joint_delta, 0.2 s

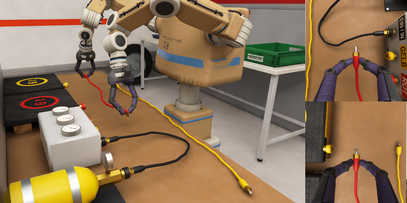R joints 120 22 -132 98 -76 15 -23, 414 -341 106, 0 -34 -94, -100 0 0, 10, tips 0 -13 146, 0 14 146. L joints 117 -3 -127 84 -76 26 -12, 416 194 103, 0 34 -94, 100 1 0, 11, tips 0 14 145, 0 -13 146. Torso joints 471. Base. Camera 742 974 448, -45 -82 -35, -88 48 1

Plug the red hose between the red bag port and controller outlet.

R500504499501501499498490t500514494i500478490 L500496500497498502500489t500486494i500521491 B499514500
